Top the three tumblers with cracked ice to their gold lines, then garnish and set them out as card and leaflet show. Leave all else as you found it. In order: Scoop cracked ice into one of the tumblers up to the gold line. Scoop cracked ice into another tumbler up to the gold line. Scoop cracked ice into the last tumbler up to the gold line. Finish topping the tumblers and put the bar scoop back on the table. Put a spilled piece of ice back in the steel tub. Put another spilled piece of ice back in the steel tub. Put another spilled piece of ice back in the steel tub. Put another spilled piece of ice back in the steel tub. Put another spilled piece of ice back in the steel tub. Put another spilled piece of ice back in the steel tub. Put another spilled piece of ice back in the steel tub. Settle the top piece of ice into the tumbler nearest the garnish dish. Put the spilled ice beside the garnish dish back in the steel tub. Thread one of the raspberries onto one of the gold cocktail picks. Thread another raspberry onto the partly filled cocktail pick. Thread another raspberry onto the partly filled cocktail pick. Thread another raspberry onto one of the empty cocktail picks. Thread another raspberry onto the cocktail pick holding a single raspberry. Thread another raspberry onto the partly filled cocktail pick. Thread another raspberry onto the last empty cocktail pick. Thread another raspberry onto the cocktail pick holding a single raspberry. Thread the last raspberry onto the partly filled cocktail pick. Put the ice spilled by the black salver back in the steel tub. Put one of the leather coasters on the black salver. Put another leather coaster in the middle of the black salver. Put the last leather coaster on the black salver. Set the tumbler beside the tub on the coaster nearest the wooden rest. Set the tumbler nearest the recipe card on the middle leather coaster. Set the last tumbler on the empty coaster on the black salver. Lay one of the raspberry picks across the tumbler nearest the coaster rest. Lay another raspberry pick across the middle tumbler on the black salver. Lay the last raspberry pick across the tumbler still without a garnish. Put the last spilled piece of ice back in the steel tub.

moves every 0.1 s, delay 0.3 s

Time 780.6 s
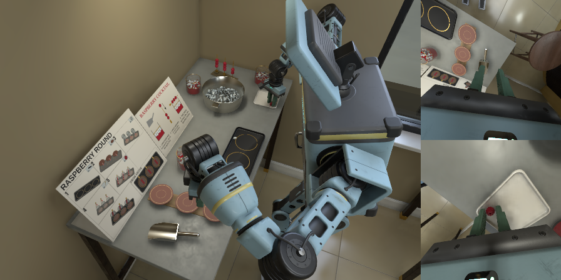C547 R582773568500600500440500580023e632661582 L494700373500600500486500401028e541665316

hold
hold
hold
hold
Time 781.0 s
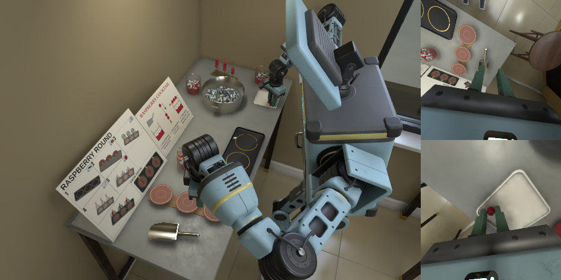C547 R582773568500600500440500580019e632661582 L494700373500600500486500401028e541665316

R500495500
R499489502
R494482508e508492496
R487476515499499500500
R479473525
R473474532498498501500
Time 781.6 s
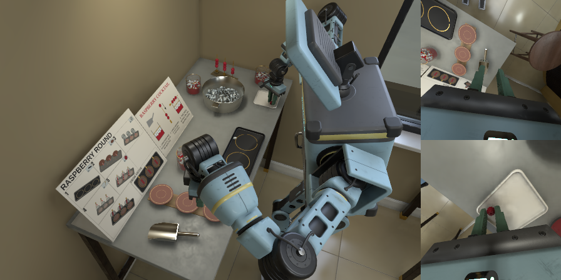C547 R582771568500600500440500580018e633659581 L494700373500600500486500401028e541665316

R469474536
R468474536499498501500
R468474536500497500500
R468474536500497500500
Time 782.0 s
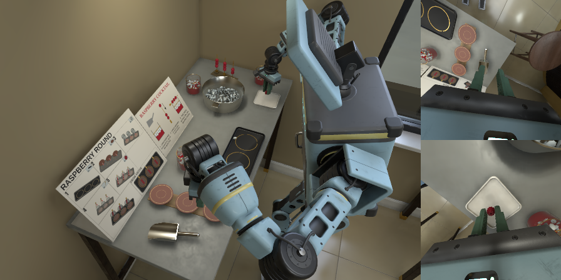C547 R574759579499600499438501579018e635657580 L494700373500600500486500401028e542665316

R467476537500497500500
R465477538501497500500
R465480538501497500500
R465482539501498500500
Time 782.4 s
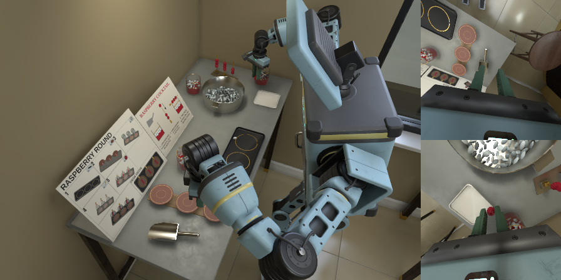C547 R561749593499600498436501577018e630664583 L494700373500600500486500401028e542665316

R466487540502498500500
R469492537502498500500
R476495527502498499500
R484497518
